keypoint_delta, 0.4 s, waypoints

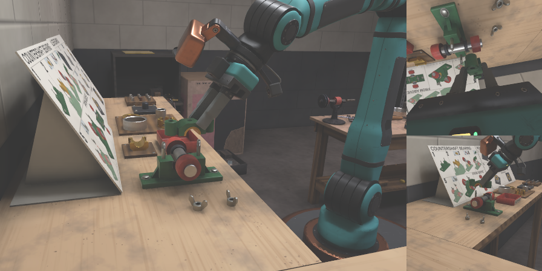R -1 167 628, -58 78 -21, 35 0 -94, 34. Camera 310, 1 30 95, 100 -3 0

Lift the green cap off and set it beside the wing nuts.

R542543405516500451498500515
